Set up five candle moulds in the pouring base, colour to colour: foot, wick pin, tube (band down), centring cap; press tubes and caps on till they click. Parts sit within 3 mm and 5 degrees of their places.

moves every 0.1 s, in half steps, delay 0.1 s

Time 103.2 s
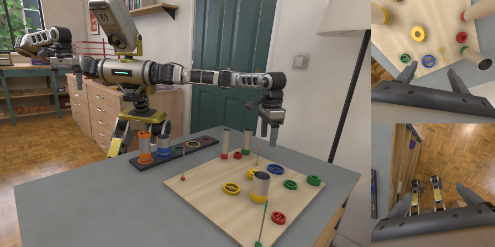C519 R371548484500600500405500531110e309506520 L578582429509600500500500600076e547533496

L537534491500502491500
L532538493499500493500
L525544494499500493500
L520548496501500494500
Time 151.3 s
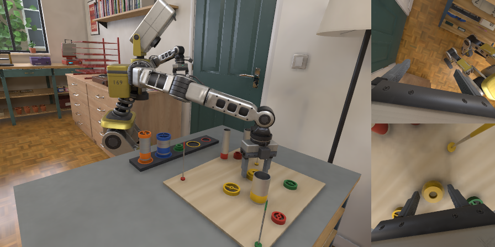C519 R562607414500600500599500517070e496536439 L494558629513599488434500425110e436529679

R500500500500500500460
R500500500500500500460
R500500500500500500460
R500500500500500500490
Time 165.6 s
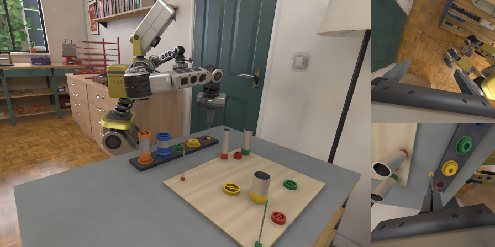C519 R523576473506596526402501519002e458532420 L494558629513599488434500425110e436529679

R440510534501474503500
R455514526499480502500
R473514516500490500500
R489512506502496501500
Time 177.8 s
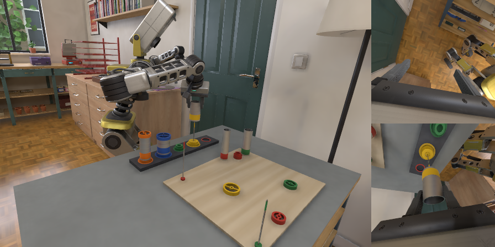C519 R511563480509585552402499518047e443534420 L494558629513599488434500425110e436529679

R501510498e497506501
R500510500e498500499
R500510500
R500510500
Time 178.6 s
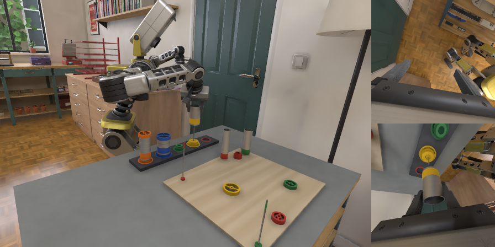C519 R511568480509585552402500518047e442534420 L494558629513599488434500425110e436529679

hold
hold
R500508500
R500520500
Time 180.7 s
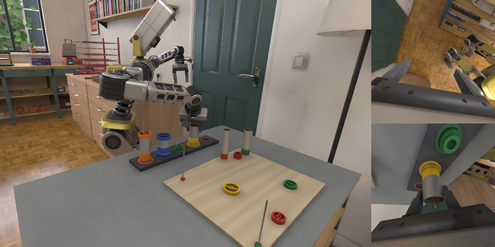C519 R511591480510584553402500518047e441533420 L494558629513598488434500425110e436529679

R500514500e502508501
R500504500497500501517
R500502500
hold
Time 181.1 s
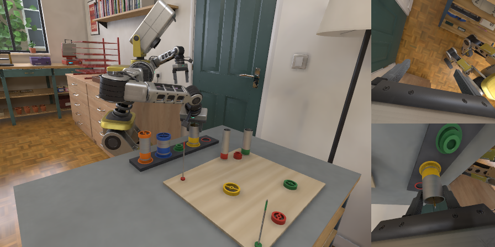C519 R511591480509585552402500518064e441534420 L494558629512599488434500425110e437530679

hold
R500498500
R501490498
R500478500
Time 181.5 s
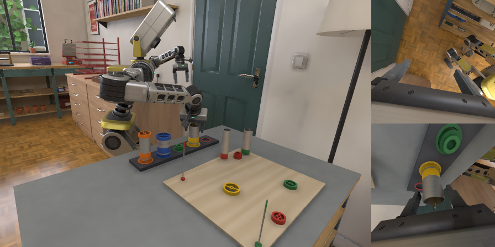C519 R511590480509585552402500518064e441534420 L494557629513599488434500425110e437530679

R500460500
R501448498
R501452494
R504464486497504501500
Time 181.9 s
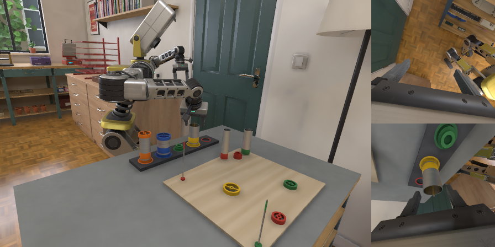C519 R511581480510585552402500518064e440534420 L494558629513599488434500425110e436530679

R512480468495510502500
R519494445490516502500
R525510421487522505500
R532518407484526506506e500504500 Le500498500
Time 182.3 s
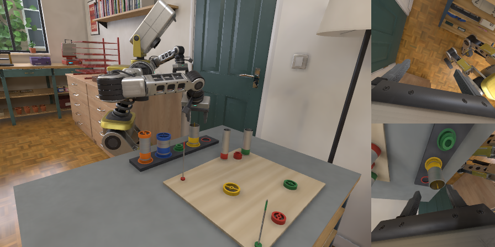C519 R514578470513588546404500527064e439534420 L494558629513599488434500425110e436530679

R533522399481530507500
R533522394481532509500
R532524392481530509500
R532524392482530510500
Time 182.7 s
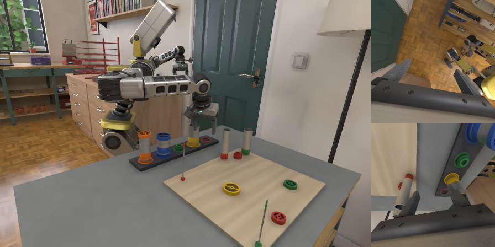C519 R521582448516594531413499548070e442534420 L494558629513599488434500425110e436530679

R532522393482532511500
R533522394483532512500
R533522394483530512500
R532522393485530513500
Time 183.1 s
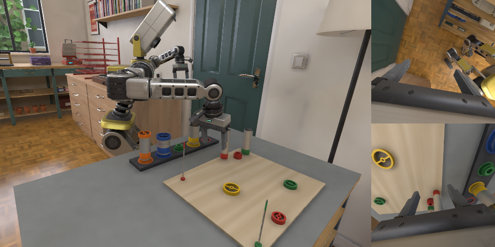C519 R529587424513598515426499568070e451533420 L494558629513599488434500425110e436530679

R529520399487530514500
R527520407487528514500e567500511
R523524422488522512500e562498513
R517530440491518509500e556500513
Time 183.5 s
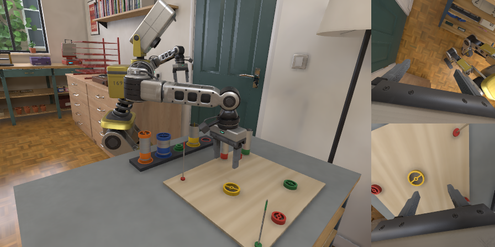C519 R535592402504600504443499582070e465533422 L494557629513599488434500425110e436529679

R513536458495512506500e545506512
R510538474496508505500e534506511
R506530487
R502520496
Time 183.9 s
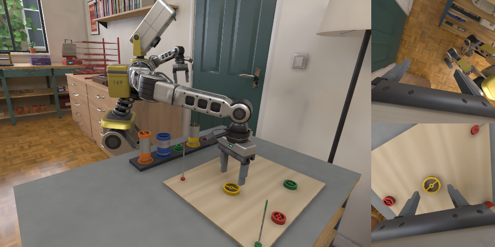C519 R537599394500600500450499587070e473534425 L494558629513599488434500425110e436529679

hold
R500502500
hold
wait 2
R500508500
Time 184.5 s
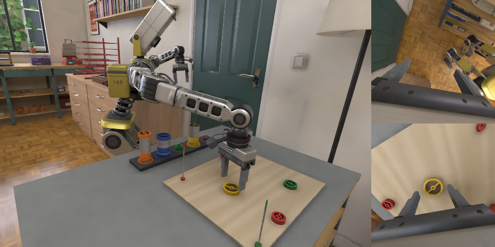C519 R537601394500600500450500587070e473534425 L494558629513599488434500425110e436529679

R500518500
R500528500
R500532500
R500526500
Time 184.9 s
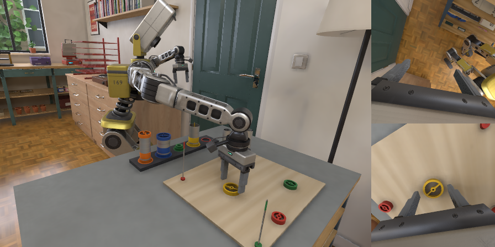C519 R537606394500600500450500587070e474536425 L494558629513599488434500425110e436529679

R500516500
hold
R500502500
R500500500500500500460
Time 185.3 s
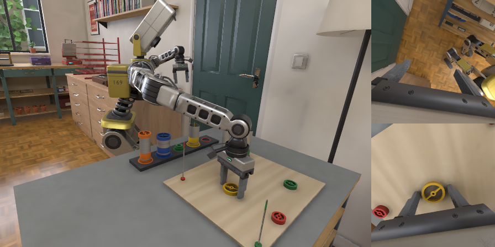C519 R537609394500600500450500587070e475537425 L494558629513599488434500425110e436529679

R500500500500500500460
R502500501500500500460
R502500501500500500490
R500500500500500500490
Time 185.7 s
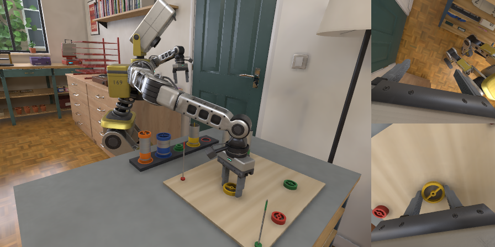C519 R537609394500600500450500587053e475537426 L494558629513599488434500425110e436529679

R498500499500500500490
hold
R500500500
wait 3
R500490500
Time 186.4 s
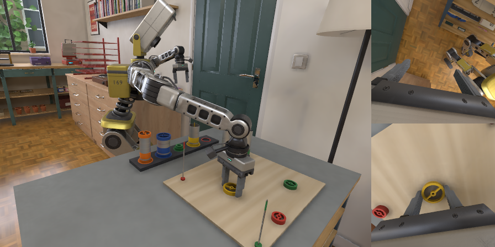C519 R537609394500600500450500587053e475537425 L494558629513599488434500425110e436529679

R499480502
R497466505
R496458514
R492458527500502500500
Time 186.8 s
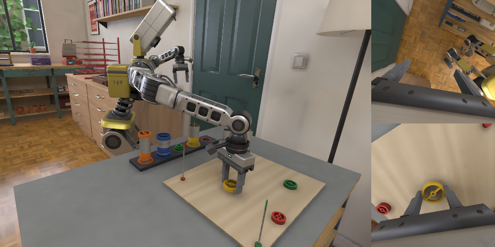C519 R537603395500600500450500587053e472535424 L494558629513599488434500425110e436529679

R486462544500504500500
R480466561500504500500
R476470577502504501500
R474472589502506501500
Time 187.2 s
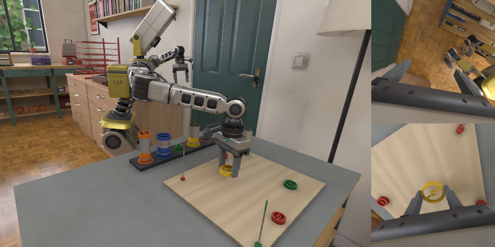C519 R533595406500600499452501588053e462533421 L494558629513599488434500425110e436529679

R471472597502506501500
R470472598502506501500
R470472598502506501500
R470472598502504501500
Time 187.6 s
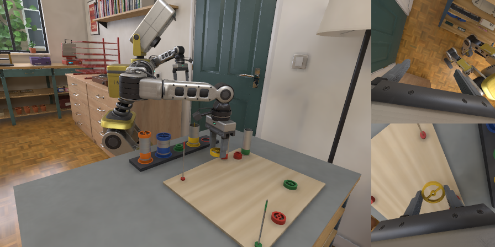C519 R527589427500600500457501590053e454532420 L494558629513599488434500425110e436529679

R470470598502506501500
R470470598502506501500
R470472598502506501500
R470472598502506501500
